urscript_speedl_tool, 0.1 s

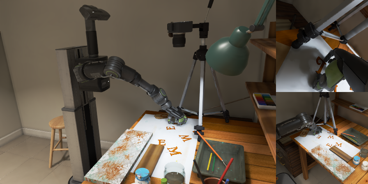R 207 551 1118, -1 100 0, 97 1 -23, 28, tips 18 20 98, 20 80 97, 6 49 64, -12 46 59, -26 44 54. Camera 1310, -1 29 96, 100 5 0

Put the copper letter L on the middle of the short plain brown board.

speedl(in_tool([0.000, 0.000, 0.000, 0.00, 0.00, 0.00]), a=5)
rq_move(214)
set_thumb([0.000, 0.000, 0.000])
set_index([0.000, 0.000, 0.000])
set_middle([0.000, 0.000, 0.000])
set_ring([0.000, 0.000, 0.000])
set_little([0.000, 0.000, 0.000])
